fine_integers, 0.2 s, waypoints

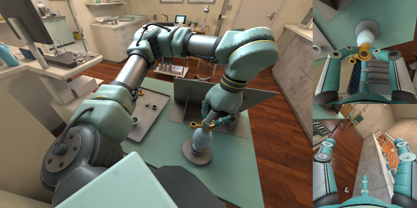R 295 -501 235, 90 43 -7, 42 -83 37, 142, tips 0 -82 147, 71 41 147, -71 41 147. L 393 147 220, -4 5 -100, 58 -81 -6, 31, tips 0 20 145, 21 -13 146, -21 -14 146. Base. Head 50 42. Camera 78 62 546, 48 57 -67, 77 -64 0
29452,-50091,23463,-20782,-9075,-21108,14210,0,-8182,14668,7069,4080,14674,-7071,4081,14674,39297,14653,22002,-29325,-9454,278,3068,0,1996,14465,2120,-1307,14604,-2110,-1369,14590,0,0,0,8716,7337

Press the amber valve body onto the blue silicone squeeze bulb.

29497,-50083,23436,-20780,-9074,-21111,14210,0,-8180,14669,7068,4079,14675,-7068,4079,14675,39313,14641,21810,-29333,-9460,272,1539,0,49,13456,-630,391,12856,628,334,12851,-5,-2,0,8701,7335
